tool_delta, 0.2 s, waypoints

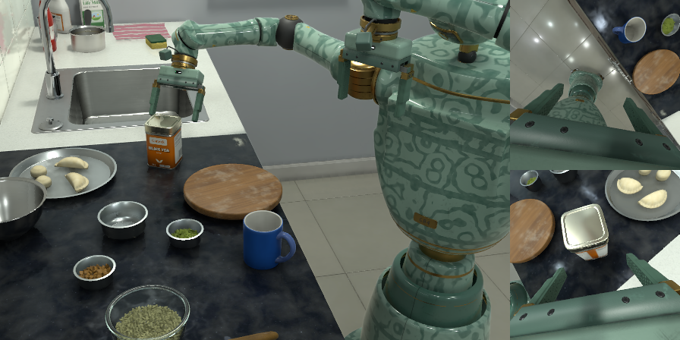R -199 633 1439, -16 81 -56, -96 1 29, 110. L 222 414 1020, 0 100 0, -76 0 66, 110. Camera 736, 1 48 88, 100 -2 0

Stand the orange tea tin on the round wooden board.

R498499509500502498500 L500499499500500500500
